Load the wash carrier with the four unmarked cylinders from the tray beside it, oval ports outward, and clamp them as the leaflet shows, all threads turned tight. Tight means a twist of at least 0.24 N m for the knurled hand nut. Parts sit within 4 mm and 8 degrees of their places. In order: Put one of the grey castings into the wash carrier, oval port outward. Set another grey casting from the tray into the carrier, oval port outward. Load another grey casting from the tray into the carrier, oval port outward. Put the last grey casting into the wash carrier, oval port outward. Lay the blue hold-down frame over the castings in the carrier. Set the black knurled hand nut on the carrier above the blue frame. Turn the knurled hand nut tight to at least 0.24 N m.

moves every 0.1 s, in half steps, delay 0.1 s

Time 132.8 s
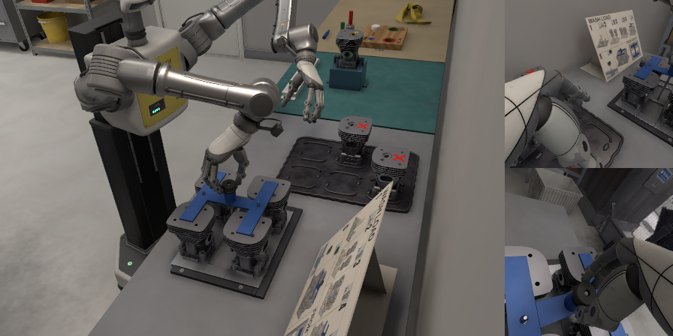C537 R478674468500600500413500451034t515527634i525577635m507577635r489576631e418602481 L524672549454582466441500581103t509510633i524390636m506388636r489388632e522603671

R495498501500388500500
R495498501500388500500e418486477
R496498502499388497500
R496496502499386497500
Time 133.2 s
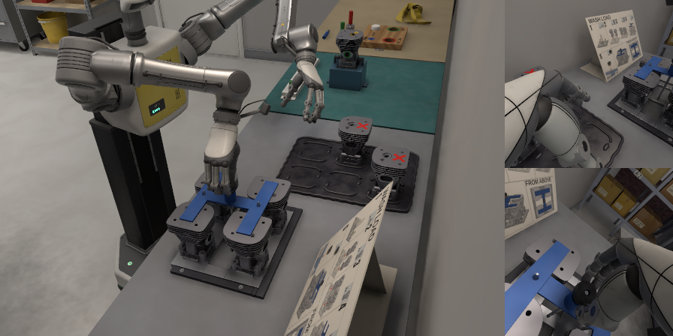C537 R477674468499600500478500403033t515528634i526577635m507576635r489576631e402596478 L524672549454582466441500581103t509510633i524390636m506388636r489388632e522603671

R495496501501386498500
R495498501501388498500i499500500m500501500r500497500e396538468
R496498500501390498500t500502500r500495500
R497496501501406498500r500495500
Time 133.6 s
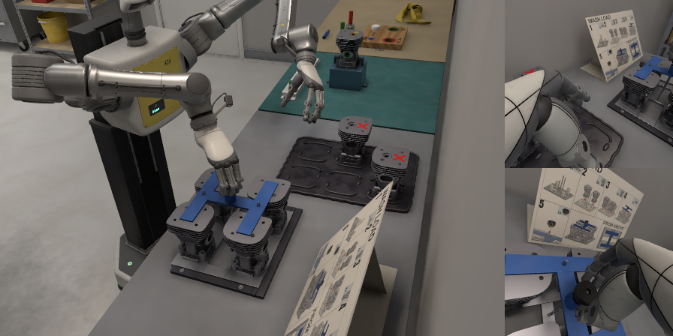C537 R477674468499600500557501418034t515528634i525578635m507577635r489575631e380600471 L524672549454582466441500581103t509510633i524390636m506388636r489388632e522603671

R498496499502446497500t500502501i500499500m500500501r500496500
R499498502502482497500t500502501
Rt500503500m500501500
Rt500507498i500495499m500498499r500503500
